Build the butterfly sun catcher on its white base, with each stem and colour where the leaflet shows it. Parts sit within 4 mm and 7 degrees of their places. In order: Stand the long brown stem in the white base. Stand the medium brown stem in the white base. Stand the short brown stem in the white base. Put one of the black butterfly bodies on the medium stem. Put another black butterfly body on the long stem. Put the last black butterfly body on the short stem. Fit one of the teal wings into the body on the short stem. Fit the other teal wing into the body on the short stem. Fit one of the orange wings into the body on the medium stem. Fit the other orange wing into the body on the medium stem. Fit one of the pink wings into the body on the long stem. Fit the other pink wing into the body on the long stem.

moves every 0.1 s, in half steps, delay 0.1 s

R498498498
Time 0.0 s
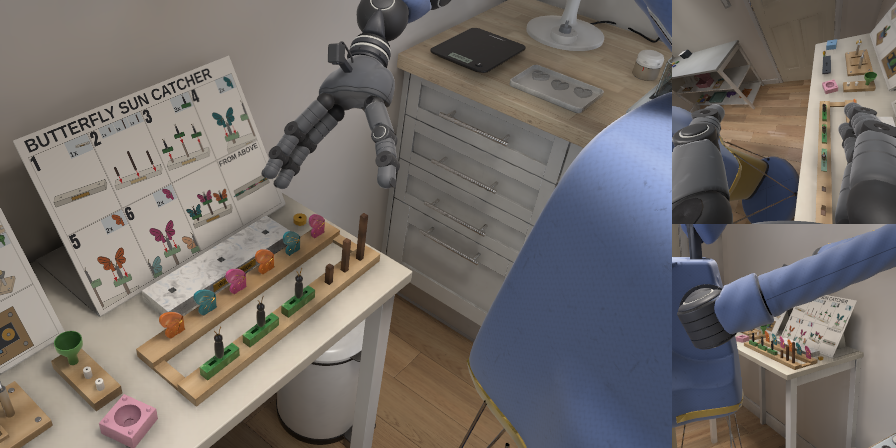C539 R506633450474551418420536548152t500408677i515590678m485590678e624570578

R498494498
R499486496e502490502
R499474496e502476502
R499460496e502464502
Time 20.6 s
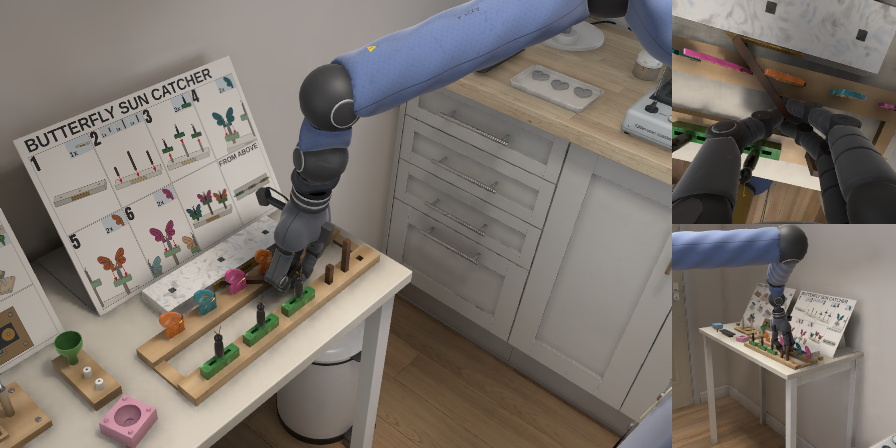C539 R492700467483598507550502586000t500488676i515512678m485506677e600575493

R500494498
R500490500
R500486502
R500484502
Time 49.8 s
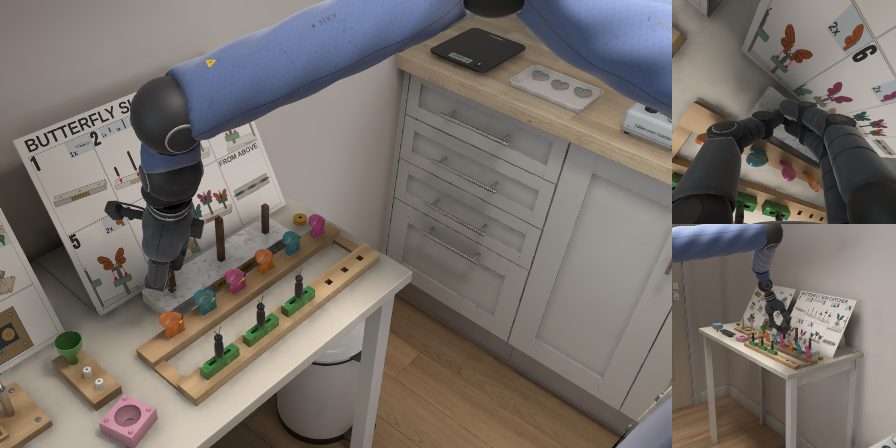C539 R444687458482593533512469594000t500489676i515503675m485512678e552565463

hold
R502500498
hold
hold
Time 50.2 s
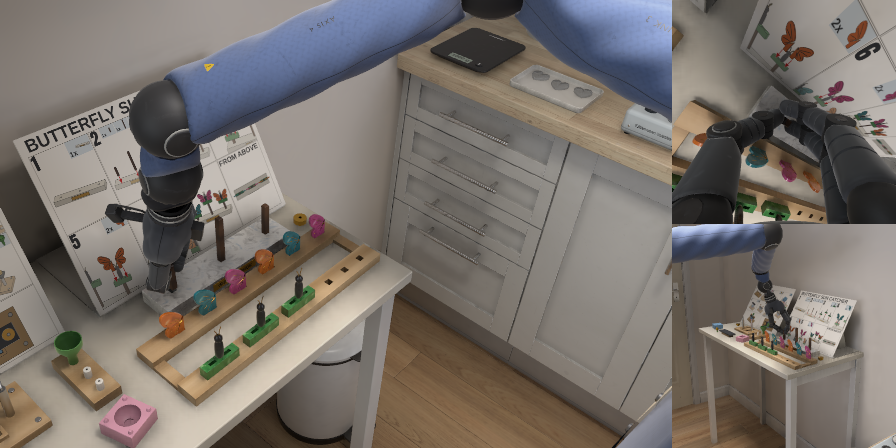C539 R444688458483593533512469594000t500489676i515503675m485512678e552565463

hold
hold
R498502498
R498504498
R500504498
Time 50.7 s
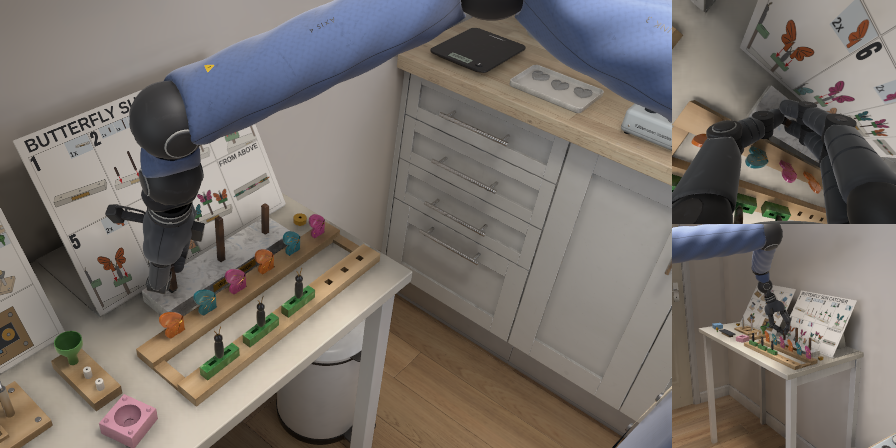C539 R444689457483593533512469594000t500489676i515503675m485512678e552566463

R502504498
R500498498m500486494
R500496498
hold
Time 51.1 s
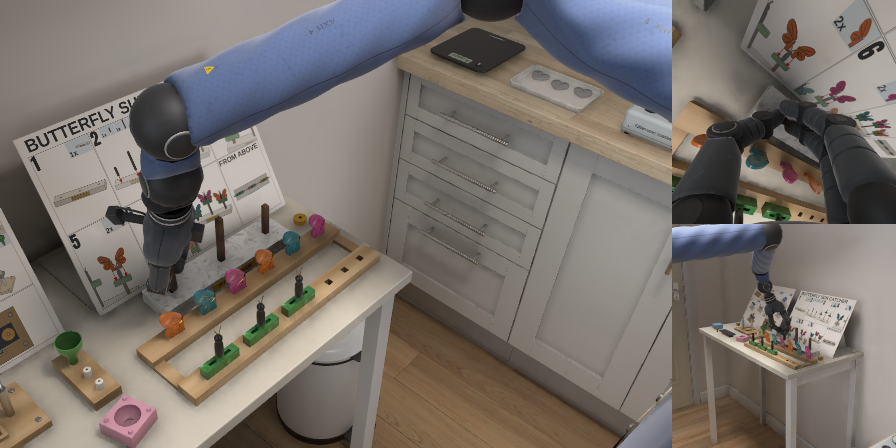C539 R444689457483593533512469594000t500489676i515503675m485512678e552566463

hold
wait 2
R501494496
R499492496
R499494496
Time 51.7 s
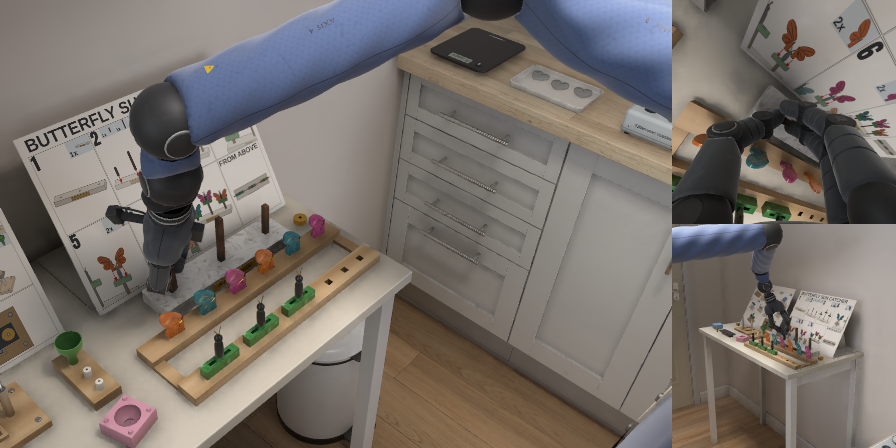C539 R444688457483593533512469594000t500489676i515503675m485512678e552565463

R499500496
hold
hold
hold
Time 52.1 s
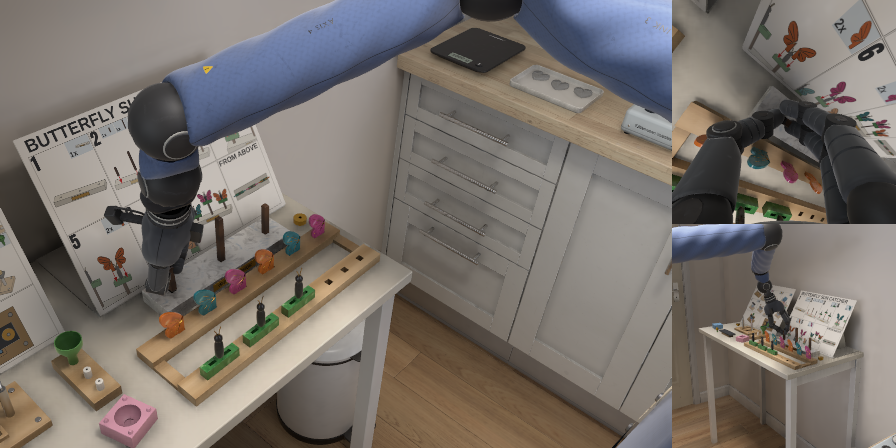C539 R444689457483593533512469594000t500489676i515503675m485512678e551566463

R502498498
R500500498
R500502498
R500504498
R500504498t500506498
R500504498
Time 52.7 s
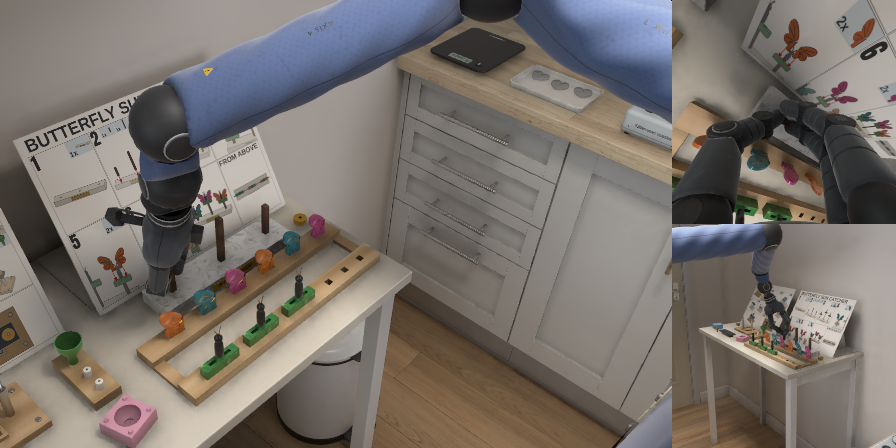C539 R444690457483593533512469594000t500489676i515503675m485511678e551566463

R500504498
R502506498500500502500
R502506498
R502508500498502502500
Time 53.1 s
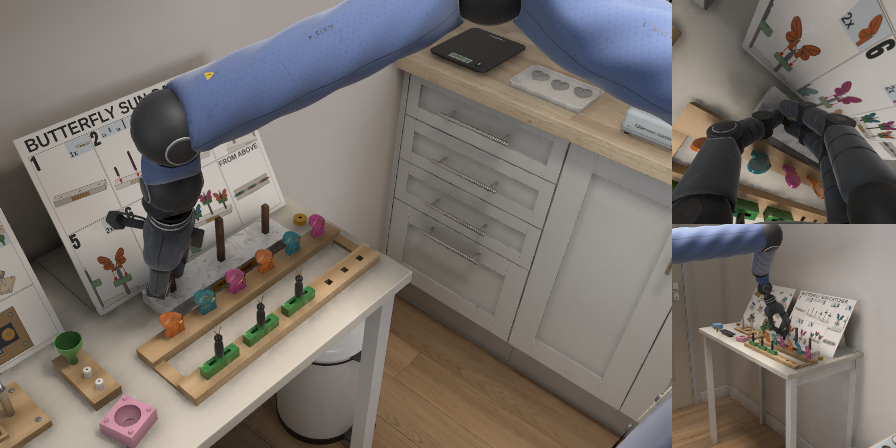C539 R444691457482593532512469594000t500488676i515503675m485511678e552567463

R500508500498502502500
R500508500
R500506498500500502500
R500506498
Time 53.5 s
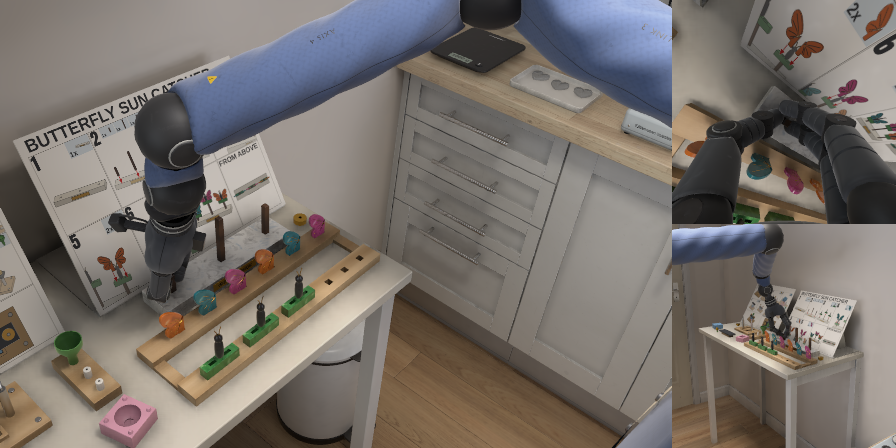C539 R444694457481593531513471595000t500488676i515503675m485511678e552569464

R500504498
R500498498
hold
R500498498
hold
